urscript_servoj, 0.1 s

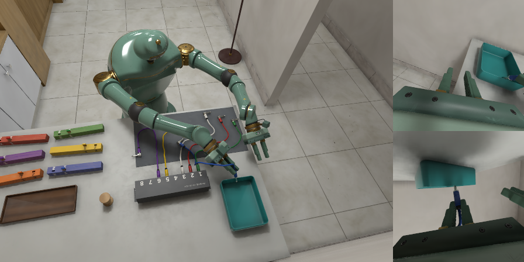R joints 134 -5 -110 38 62 -32 -116, 932 35 94, 93 26 -26, -30 94 -16, 12. L joints 123 22 -75 52 71 -50 39, 944 193 76, 88 -17 -44, -18 -98 0, 28. Torso joints 13. Camera 1132 -346 970, -43 33 -84, 54 84 6
servoj([2.3398, -0.0896, -1.9234, 0.6705, 1.0793, -0.5670, -2.0178]) # right
rq_move(226) # right
servoj([2.1437, 0.3925, -1.3120, 0.8993, 1.2466, -0.8775, 0.6802]) # left
rq_move(191) # left
set_torso([0.013])

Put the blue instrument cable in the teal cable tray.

servoj([2.4115, -0.0266, -1.9625, 0.8841, 1.0379, -0.6504, -1.8403]) # right
rq_move(255) # right
servoj([2.1454, 0.3946, -1.3113, 0.9022, 1.2471, -0.8795, 0.6816]) # left
